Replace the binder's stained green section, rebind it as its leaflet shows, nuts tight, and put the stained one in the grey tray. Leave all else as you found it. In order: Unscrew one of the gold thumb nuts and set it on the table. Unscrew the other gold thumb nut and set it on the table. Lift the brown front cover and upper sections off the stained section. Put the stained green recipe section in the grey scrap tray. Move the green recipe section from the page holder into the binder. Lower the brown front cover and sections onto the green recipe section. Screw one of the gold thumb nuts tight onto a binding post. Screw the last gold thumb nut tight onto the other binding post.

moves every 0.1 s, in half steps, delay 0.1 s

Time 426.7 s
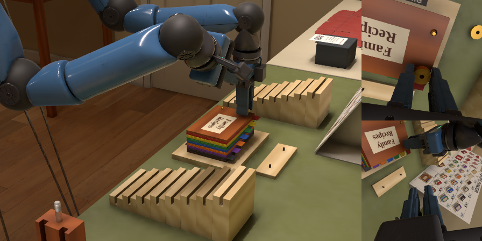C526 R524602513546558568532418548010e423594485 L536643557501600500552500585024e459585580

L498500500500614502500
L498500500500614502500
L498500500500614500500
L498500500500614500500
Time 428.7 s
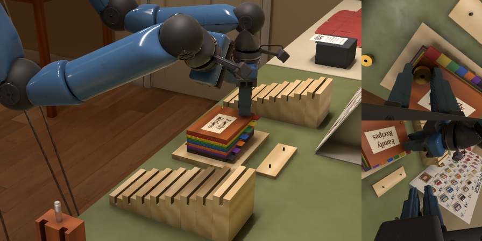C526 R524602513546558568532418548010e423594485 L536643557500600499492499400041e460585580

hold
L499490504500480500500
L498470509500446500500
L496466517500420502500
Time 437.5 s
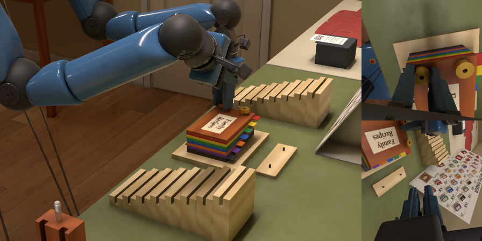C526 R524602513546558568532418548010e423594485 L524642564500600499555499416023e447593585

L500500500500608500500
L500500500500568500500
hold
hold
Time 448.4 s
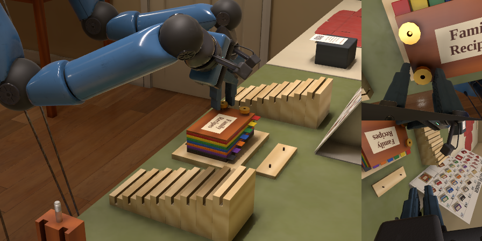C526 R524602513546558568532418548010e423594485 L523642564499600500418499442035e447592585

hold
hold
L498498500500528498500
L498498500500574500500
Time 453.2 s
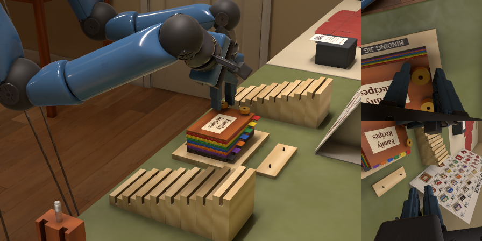C526 R524602513546558568532418548010e423594485 L523643564501600500572499569035e446593585

L500498500500384500500
L500498500500384500500
L500500500500382500500
L498500500500382500500
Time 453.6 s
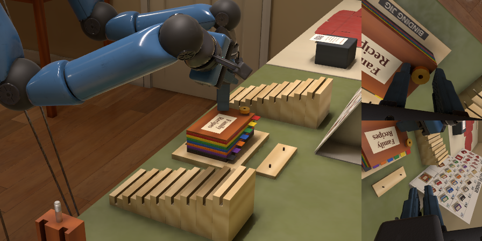C526 R524602513546558568532418548010e423594485 L523642564500600501491499600035e447593585

L498500500500384500500
L500500500500384498500
L500498500500384498500
L498498500500384500500
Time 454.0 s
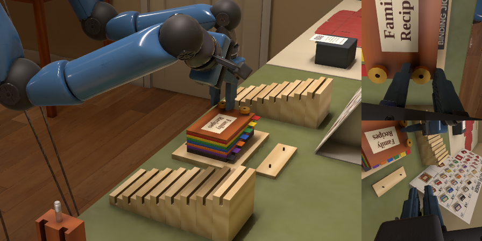C526 R524602513546558568532418548010e423594485 L523643564500600501416499555035e447593585

L498500500500382500500
L500500500500382500500
L500500500500392500482
L500498500500432500500
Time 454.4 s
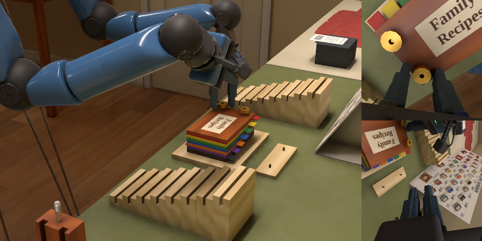C526 R524602513546558568532418548010e423594485 L523643564499600500405499469035e447593585

hold
hold
hold
hold
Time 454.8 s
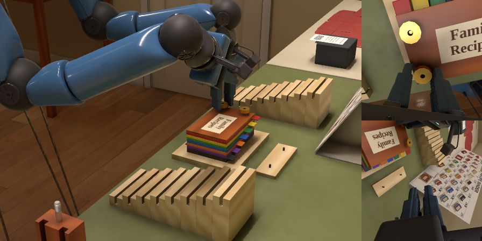C526 R524602513546558568532418548010e423594485 L523642564499600500418499442024e447592585

L500500500500508500500
L500500500500550500500
L500500500500594500490
L500500500500612500500
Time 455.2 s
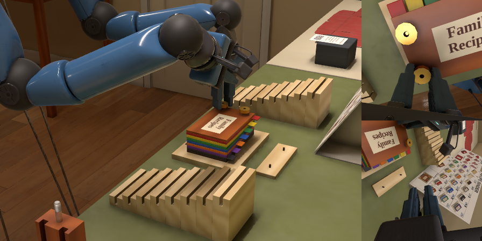C526 R524602513546558568532418548010e423594485 L523642564499600500410499457024e447592585

L498500500500616500500
L498500500500616500500
L498500500500618502500
L498500500500618502500
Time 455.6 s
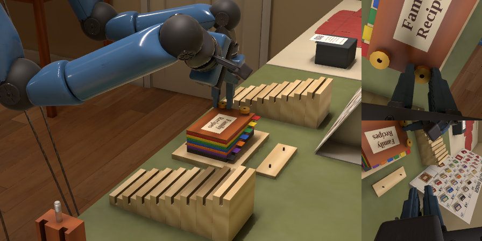C526 R524602513546558568532418548010e423594485 L523642564501600500409500542024e446593585

L498500500500616502500
L498500500500616502500
L499500502502618500500
L499500502502618500500
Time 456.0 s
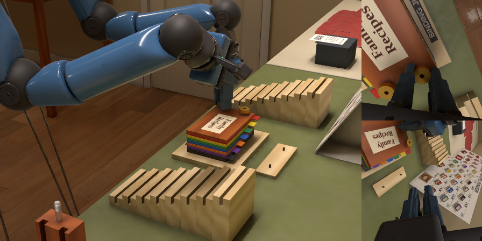C526 R524602513546558568532418548010e423594485 L523643564500600500476500597024e447593585

L500500502502618500500
L500500502500616500500
L500500502500616500500
L500500500502618500500
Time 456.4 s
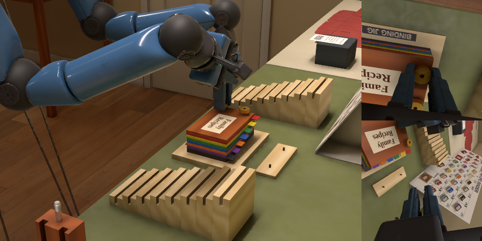C526 R524602513546558568532418548010e423594485 L523643564500600500561500579024e446593585

L500500500502618500500
L500500500500616500500
L499500502500618500500
L499500502500618500500
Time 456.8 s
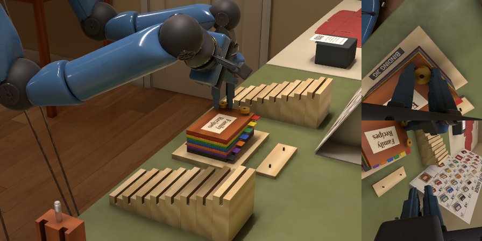C526 R524602513546558568532418548010e423594485 L523643564500600500600500502023e447593585

L500500500500616500500
L500500500500616500500
L498500500500618500500
L498500500500618500500
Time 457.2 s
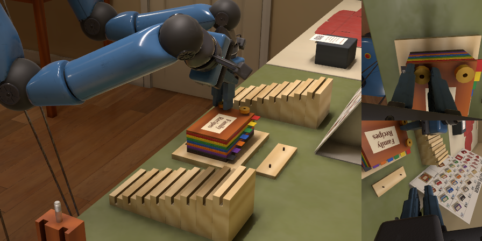C526 R524602513546558568532418548010e423594485 L523643564500600499564499423023e446593585

L499500502502610500500
L499500502502568500500
hold
hold
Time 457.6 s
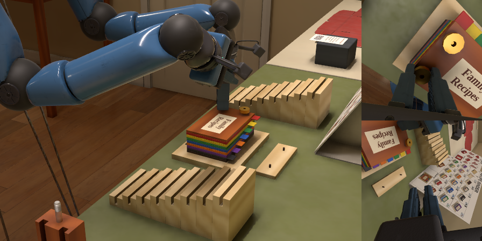C526 R524602513546558568532418548010e423594485 L523643564500600499496499400023e446593585

L500500500500500502500
hold
hold
L500500500500500500514
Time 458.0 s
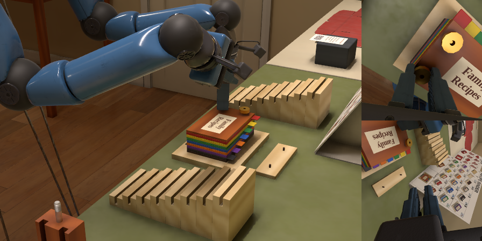C526 R524602513546558568532418548010e423594485 L523643564500600499494499400023e447593585

L500500502500500500512
hold
hold
L500498500500492500500
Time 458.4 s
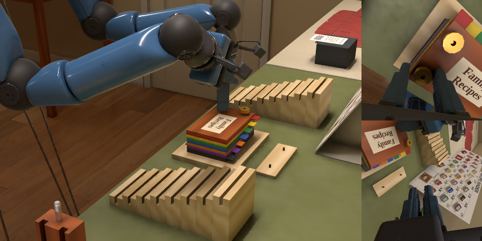C526 R524602513546558568532418548010e423594485 L523643564500600499494499400035e447593585

L500498498500454500500
L500500498500414500500
L498500500502398500500
L498500500502394500500
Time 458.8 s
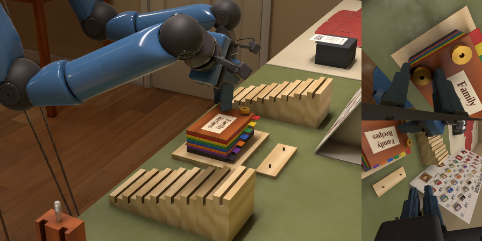C526 R524602513546558568532418548010e423594485 L523643564500600499538499407035e447593585

L500500500500394500500
L500500500500394500500
L500498500500394500500
L500498500500394500500
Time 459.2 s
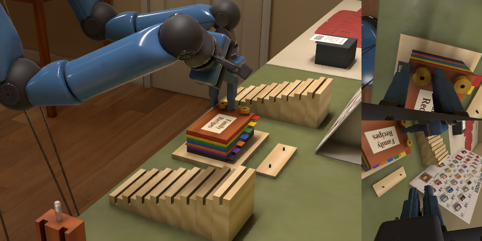C526 R524602513546558568532418548010e423594485 L523643564500600500593500464035e446593585

L500500500500394500500
L500500500500392500500
L500500500500392500500
L498500500500394500500
